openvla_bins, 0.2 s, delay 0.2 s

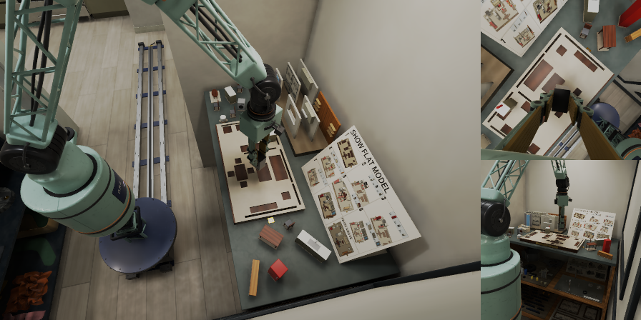R 69 -14 929, 2 57 82, -72 57 -38, 36. Base. Camera 949, -1 -54 -84

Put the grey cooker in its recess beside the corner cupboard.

138 93 140 127 141 146 39 128 128 128
